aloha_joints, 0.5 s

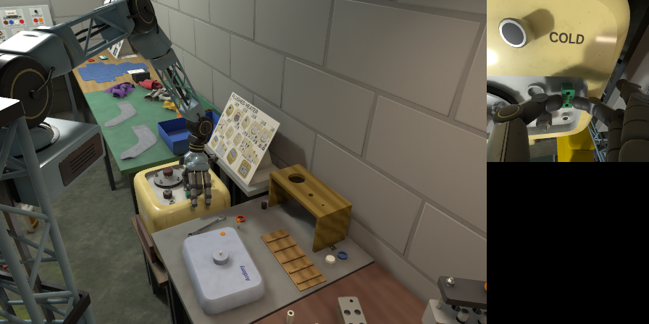R joints -1 79 -20 87 36 38 99, 637 -177 24, -27 9 -96, -71 -69 14, 14, tips 0 -20 158, 30 95 176, 0 17 161, -30 106 172. Torso joints 823. Camera -456 -644 878, 83 19 -52, 23 -97 0
[-0.020, 1.376, -0.348, 1.511, 0.621, 0.664, 1.731, 0.09, 0.000, -0.020, 0.158, 0.030, 0.095, 0.176, 0.000, 0.017, 0.161, -0.030, 0.106, 0.172, 0.823]

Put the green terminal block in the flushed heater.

[-0.014, 1.398, -0.342, 1.492, 0.626, 0.658, 1.731, 0.00, 0.000, -0.010, 0.152, 0.030, 0.095, 0.176, 0.000, -0.001, 0.151, -0.030, 0.109, 0.170, 0.823]
